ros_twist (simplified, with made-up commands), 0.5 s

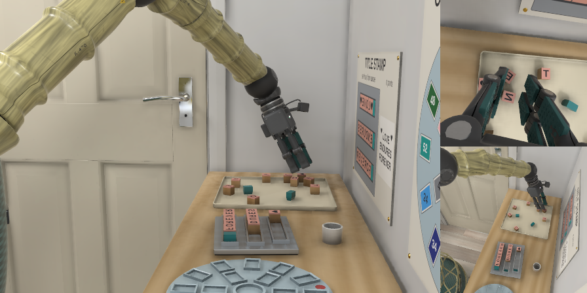R 909 28 870, 31 -33 -89, -72 -70 1, 29. Camera 148 -1005 1150, 45 87 -18, 89 -46 -1

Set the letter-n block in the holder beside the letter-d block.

twist: {linear: {x: 0.000, y: -0.001, z: -0.001}, angular: {x: 0.00, y: 0.00, z: 0.00}}
gripper: {position: 0.029}
